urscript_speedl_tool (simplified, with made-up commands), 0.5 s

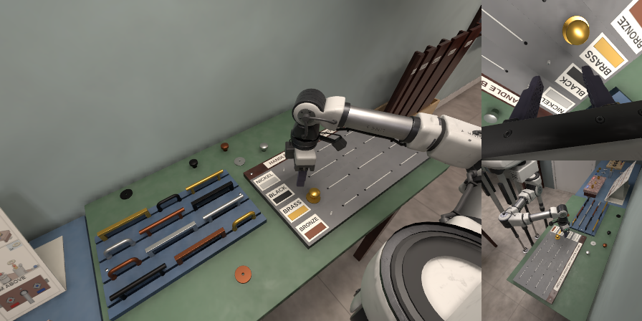R 127 521 443, 0 100 -1, -6 -1 -100, 55. Base. Camera 613, -6 71 70, 100 8 0

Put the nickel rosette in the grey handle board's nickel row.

speedl(in_tool([-0.181, -0.141, -0.002, 0.00, 0.00, -0.64]), a=5)
rq_move(129)
set_base([0.000, 0.000, 0.000])
